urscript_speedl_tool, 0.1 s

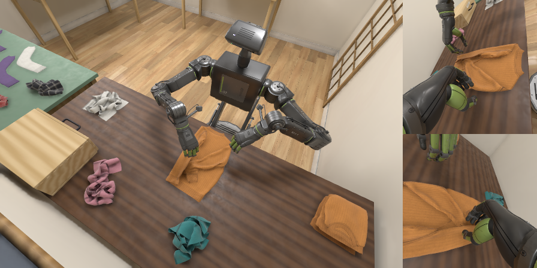R -12 771 431, -3 100 4, 53 5 -84, 24, tips 15 27 124, 21 65 125, 4 66 125, -12 66 122, -27 68 109. L 221 753 449, 0 100 0, 98 0 18, 24, tips 15 -28 123, 21 -66 125, 4 -68 125, -12 -67 122, -28 -69 109. Base. Camera 886, 4 83 56, 100 -5 0

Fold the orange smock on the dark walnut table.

speedl(in_tool([0.093, -0.101, -0.049, -0.05, 0.01, -0.08]), a=5) # right
rq_move(221) # right
set_thumb([0.000, 0.000, 0.000]) # right
set_index([0.000, 0.000, 0.000]) # right
set_middle([0.000, 0.000, 0.000]) # right
set_ring([0.000, 0.000, 0.000]) # right
set_little([0.000, 0.000, 0.000]) # right
speedl(in_tool([-0.204, 0.048, -0.009, 0.00, 0.00, 0.00]), a=5) # left
rq_move(216) # left
set_thumb([0.007, -0.084, -0.026]) # left
set_index([0.000, 0.045, -0.013]) # left
set_middle([-0.003, 0.028, -0.008]) # left
set_ring([0.000, 0.000, 0.000]) # left
set_little([0.000, 0.000, 0.000]) # left
set_base([0.000, 0.000, 0.00])
